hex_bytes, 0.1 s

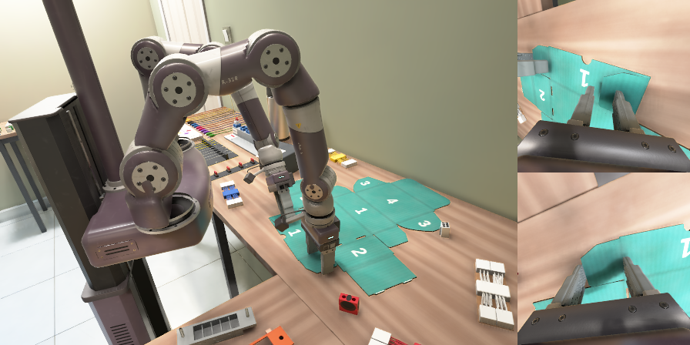R 76 564 646, -2 99 10, -33 -10 94, 63. L 13 552 840, 17 87 -47, -28 50 82, 33. Base. Camera 1461, -6 44 90, 99 13 0

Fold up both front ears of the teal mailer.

80583E78D7417FA7FB5C9800800800800800800A7F7FF805802
